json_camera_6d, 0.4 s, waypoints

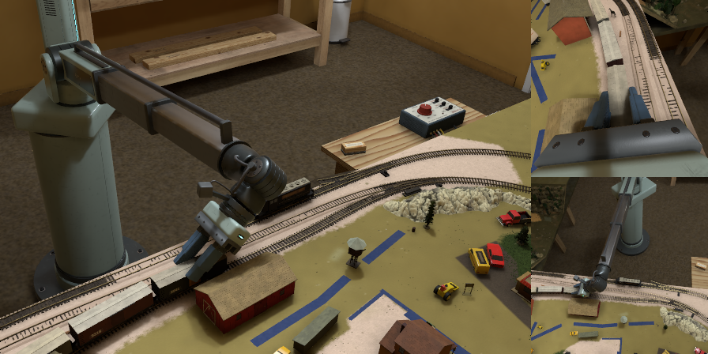R -143 167 1097, -65 76 -4, -59 -48 65, 34. Camera 1821, 4 -82 -57
{"arm": {"position": [-0.143, 0.167, 1.097], "rotation": [-0.473, -0.442, -0.762, -0.595, -0.478, 0.646], "gripper": 0.034}}

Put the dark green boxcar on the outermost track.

{"arm": {"position": [-0.143, 0.159, 1.092], "rotation": [-0.474, -0.440, -0.763, -0.595, -0.478, 0.646], "gripper": 0.029}}
